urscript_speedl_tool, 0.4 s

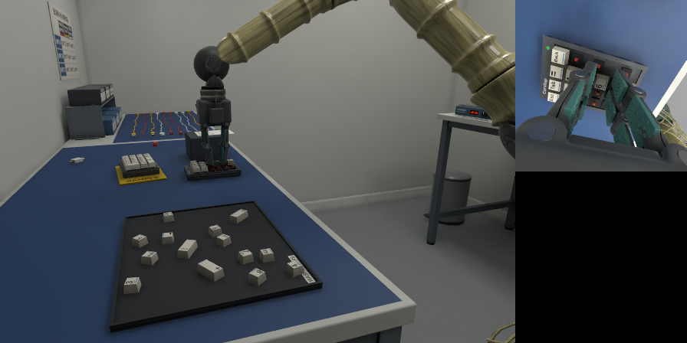R -113 222 895, 0 100 0, 96 0 29, 24. Camera 1129, 0 28 96, 100 1 0

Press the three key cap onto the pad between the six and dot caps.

speedl(in_tool([0.001, 0.002, -0.005, 0.00, 0.00, 0.00]), a=5)
rq_move(201)
